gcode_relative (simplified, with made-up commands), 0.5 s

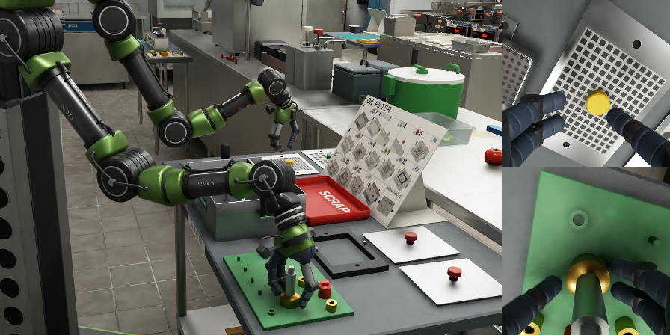R 714 -377 34, 0 1 -100, -78 63 1, 43, tips 0 -31 146, 12 30 147, -12 29 147. L 562 483 72, 0 0 -100, 59 81 0, 36, tips 0 27 145, 12 -26 147, -12 -26 147. Base. Camera 831 -1369 650, -19 92 -33, 98 21 2

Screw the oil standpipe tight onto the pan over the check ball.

T1 G91 G1 X0.0 Y0.5 Z-1.9 A0.0 B0.0 C0.0 S16.5
T1 M100 (thumb) 0.0 6.5 -1.1
T1 M100 (index) 0.0 -4.0 -1.2
T1 M100 (middle) 0.0 -7.3 0.0
T2 G91 G1 X0.0 Y0.0 Z0.0 A0.0 B0.0 C0.0 S36.8
